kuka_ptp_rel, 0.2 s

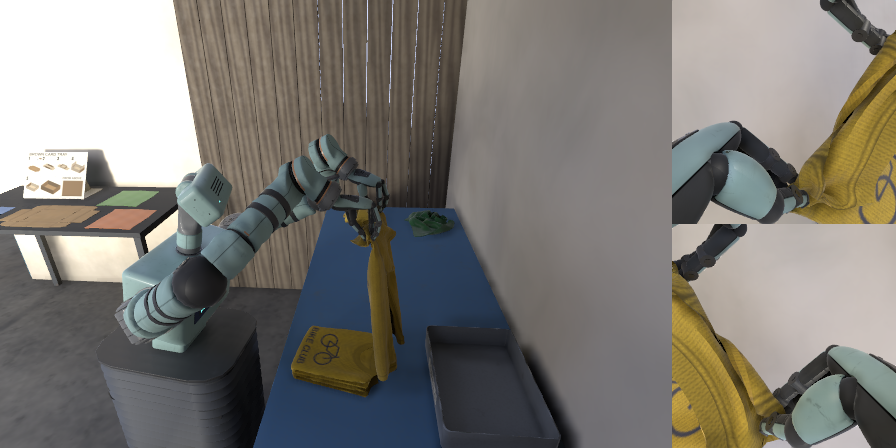R joints 135 53 -72 83 106 -96 80, 592 -61 466, 34 0 -94, 93 18 33, 2, tips 12 27 105, 18 40 105, 2 42 106. L joints 115 46 -37 85 99 -123 82, 593 93 466, 34 0 -94, -92 20 -33, 0, tips 14 -28 104, 18 -41 105, 3 -41 105. Torso joints 165. Base. Camera 692 -826 848, -21 88 -42, 98 22 -2

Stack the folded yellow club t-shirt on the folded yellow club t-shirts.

R: PTP_REL {A1 0.06, A2 2.27, A3 -0.57, A4 5.85, A5 1.36, A6 -0.98, A7 4.15}
R: GRIP(0.2)
L: PTP_REL {A1 -0.83, A2 2.38, A3 -1.18, A4 5.52, A5 3.82, A6 -1.70, A7 5.14}
L: GRIP(0.0)
